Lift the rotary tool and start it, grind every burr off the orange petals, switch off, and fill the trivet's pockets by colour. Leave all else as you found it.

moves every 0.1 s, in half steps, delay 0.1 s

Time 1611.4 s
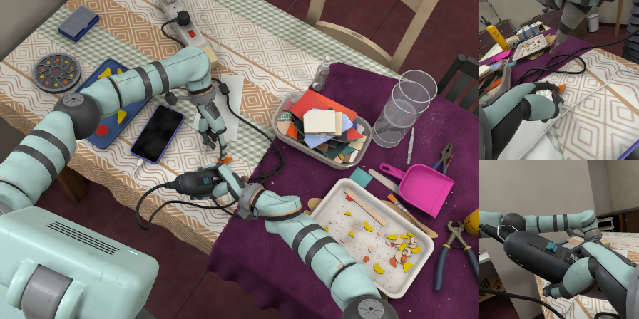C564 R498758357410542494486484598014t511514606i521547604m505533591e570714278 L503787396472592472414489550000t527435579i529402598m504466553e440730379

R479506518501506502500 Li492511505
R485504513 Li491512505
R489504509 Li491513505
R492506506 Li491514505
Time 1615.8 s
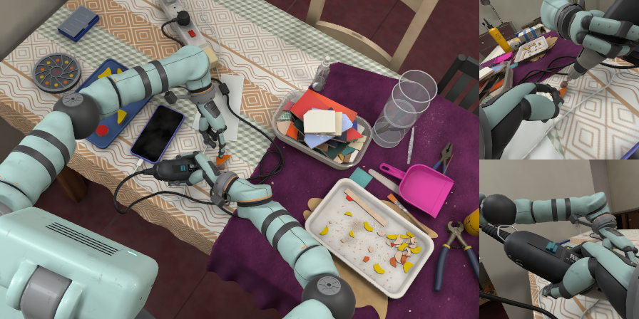C564 R486769369409541496487481597014t511514606i521547604m505533591e558726289 L504786396474592472414491550000t527435579i524409602m504466553e440730379

hold
Li494513503
hold
R500498497
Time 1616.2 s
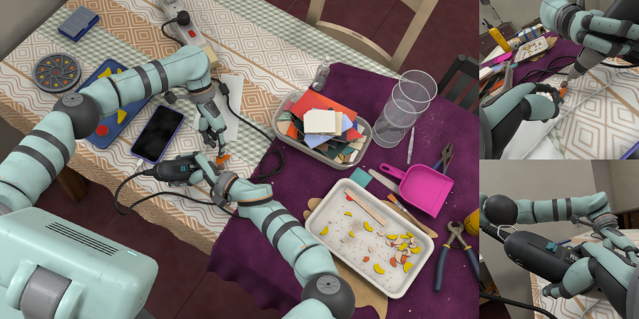C564 R486769368409541494485481597014t511514606i521547604m505533591e558726290 L504786396474592472414491550000t527435579i524409602m504466553e440730379

Li494512503
hold
R500496500
R499496498 Li494511503
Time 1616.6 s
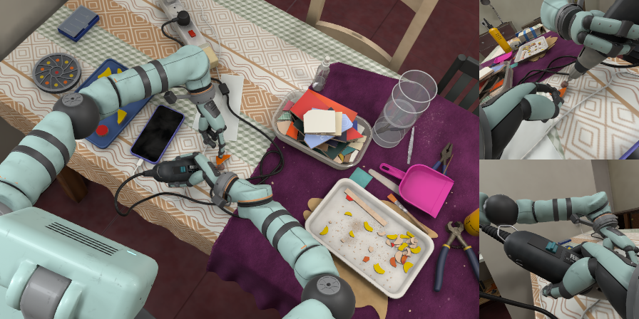C564 R486770368409541494485480597014t511514606i521547604m505533591e558726289 L504786396474592472414491550000t527435579i524409602m504466553e440730379

hold
hold
Li493511503
hold
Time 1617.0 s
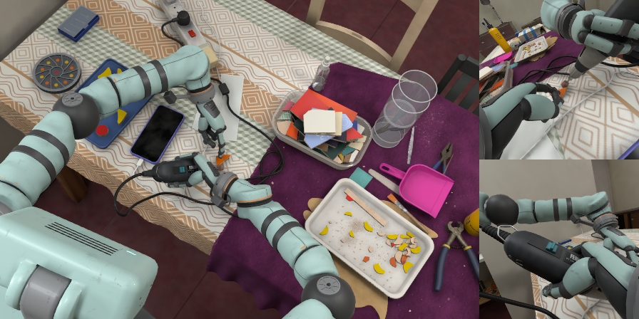C564 R486770368409541494485481597014t511514606i521547604m505533591e558726289 L504786396474592472414491550000t527435579i524409602m504466553e440730379

Li493510503
hold
hold
hold
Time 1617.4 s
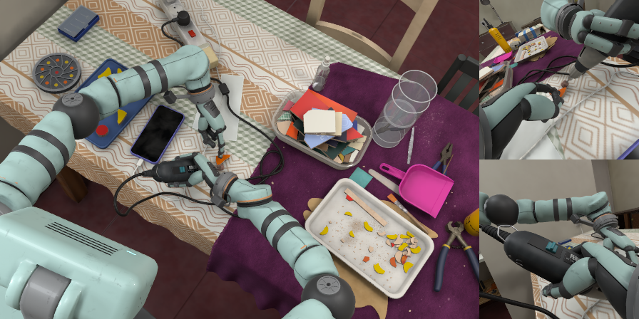C564 R486770368409541494485481597014t511514606i521547604m505533591e558726289 L503786396474592472414491550000t527435579i524408602m504466553e440730379

hold
Li493510502
hold
hold
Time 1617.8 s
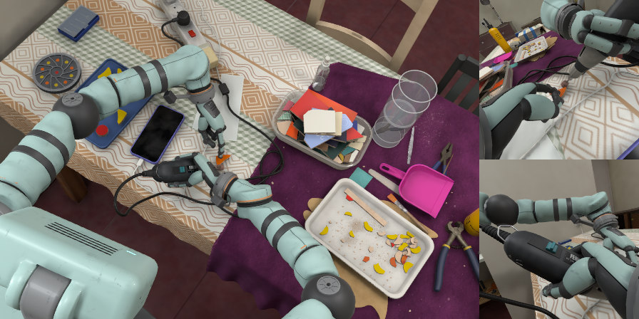C564 R486770368409541494485481597014t511514606i521547604m505533591e558726289 L503786396474592472414491550000t527435579i524408602m504466553e440730379

hold
hold
R500498500
hold
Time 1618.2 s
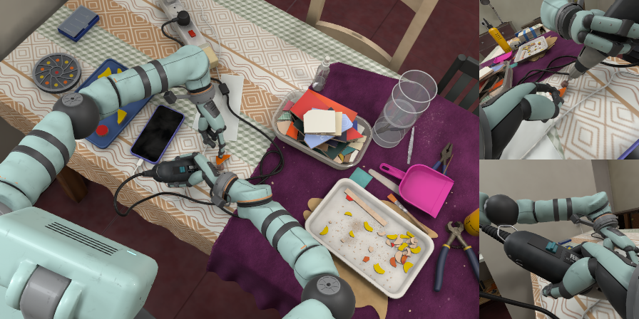C564 R486770368409541494485480597014t511514606i521547604m505533591e558726289 L503786396474592472414491550000t527435579i524408602m504466553e440730379

hold
hold
hold
hold
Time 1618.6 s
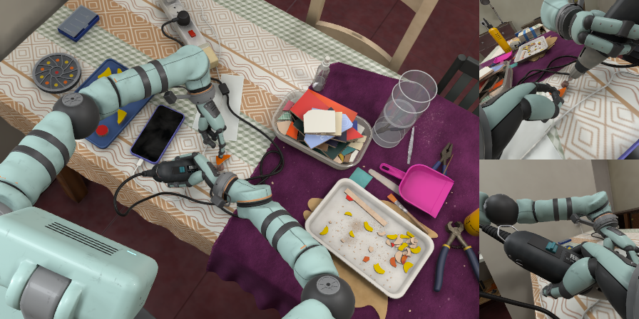C564 R486770368409541494485481597014t511514606i521547604m505533591e558726289 L504786396474592472414491550000t527435579i524408602m504466553e440730379

R501496502 Li493511503
hold
hold
hold
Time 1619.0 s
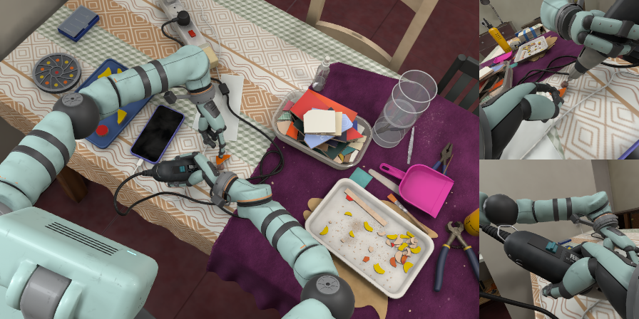C564 R486770368409541494485481597014t511514606i521547604m505533591e557726289 L504786396474592472414491550000t527435579i524408602m504466553e440730379

Li494511504
hold
Li494510504
hold
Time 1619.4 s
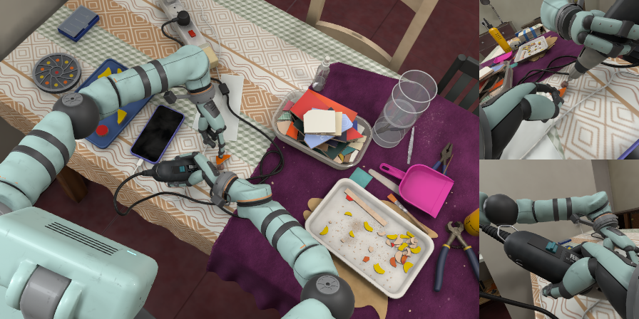C564 R486770368409541494485481597014t511514606i521547604m505533591e557726290 L503786396474592472414491550000t527435579i524408602m504466553e440730379

Li494509503
Li494511503
Li494510503
Li494511503
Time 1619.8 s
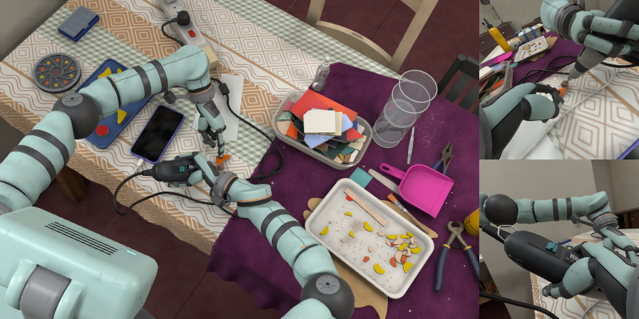C564 R486770368409541494485481597014t511514606i521547604m505533591e557726289 L503786396474592472414491550000t527435579i524407602m504466553e440730379

Li494510503
hold
hold
R501496502 Li494510502
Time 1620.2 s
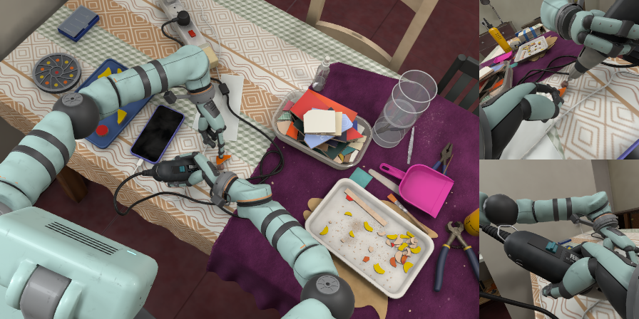C564 R486770368409541494485481597014t511514606i521547604m505533591e557726289 L503786396474592472414491550000t527435579i524407602m504466553e440730379

hold
R500498500500502500500
R498498501 Li494512503
R500496503500502500500
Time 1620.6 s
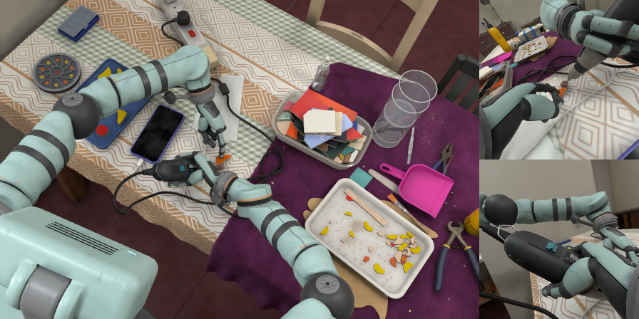C564 R486770368409541495486481597014t511514606i521547604m505533591e557727289 L504786396473592472414490550000t527435579i524407601m504466553e440730379

R500494503
R498496501500502500500 Li494513503
R498496501
R498496501502502499500
